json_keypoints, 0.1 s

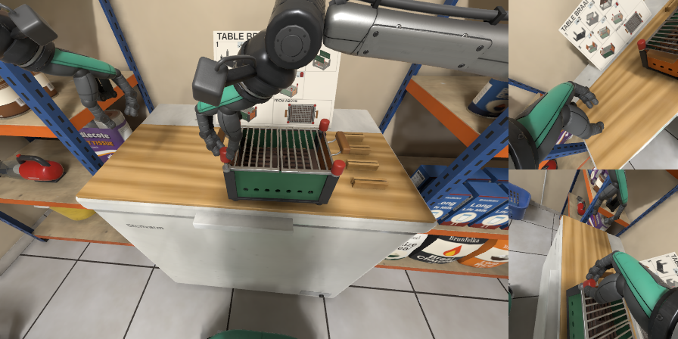R 428 93 174, 1 2 -100, 50 87 2, 13, tips 16 32 125, 24 58 125, 6 62 126, -10 43 56, -22 42 51. L 497 326 194, -1 0 -100, -96 27 1, 36, tips 15 -21 125, 24 -72 125, 6 -73 126, -10 -40 66, -22 -39 60. Base. Head 5 36. Camera 163 8 400, 69 8 -72, 9 -100 -2
{"right": {"points": [427.2, 90.0, 293.5, 419.7, 78.6, 173.2, 436.0, 106.9, 173.9], "thumb": [16.0, 32.2, 124.9], "index": [23.9, 57.6, 125.3], "middle": [6.5, 62.0, 126.1], "ring": [-10.5, 43.4, 55.6], "little": [-22.2, 41.8, 50.7]}, "left": {"points": [498.4, 326.2, 313.6, 469.9, 333.3, 193.9, 524.3, 318.3, 193.4], "thumb": [15.1, -20.9, 124.8], "index": [24.0, -72.1, 125.4], "middle": [6.4, -72.7, 125.7], "ring": [-10.1, -40.3, 66.0], "little": [-21.7, -38.8, 59.6]}, "base": [0.0, 0.0, 0.000], "head": [0.094, 0.625]}

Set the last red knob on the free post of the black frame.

{"right": {"points": [424.4, 92.7, 292.2, 422.3, 84.8, 172.0, 432.3, 102.1, 172.4], "thumb": [17.1, 47.6, 120.4], "index": [22.2, 51.3, 123.2], "middle": [6.0, 51.9, 121.9], "ring": [-10.7, 43.7, 55.4], "little": [-21.5, 41.3, 51.1]}, "left": {"points": [498.2, 326.3, 313.7, 469.8, 333.4, 193.9, 524.0, 318.5, 193.4], "thumb": [15.3, -21.0, 124.8], "middle": [6.3, -72.7, 125.7], "ring": [-10.2, -40.4, 65.4], "little": [-21.4, -38.7, 59.7]}, "base": [-0.1, -0.1, 0.000]}
